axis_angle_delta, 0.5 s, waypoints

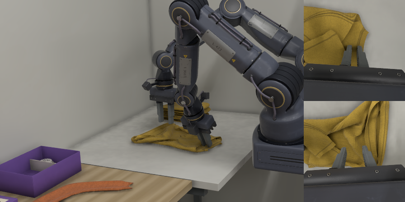R 542 -8 853, 0 0 -100, 97 -23 0, 37. L 365 32 797, -10 -45 -89, -97 23 0, 12. Base. Camera -308 1589 1362, 48 -85 -23, -87 -48 -5

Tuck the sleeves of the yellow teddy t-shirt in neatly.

right position: 0.0 0.0 0.0
left position: -3.0 0.7 -0.2; rotation: 0.44 0.90 0.05 0.3; gripper: 1.2
base: 0.0 0.0 0.0
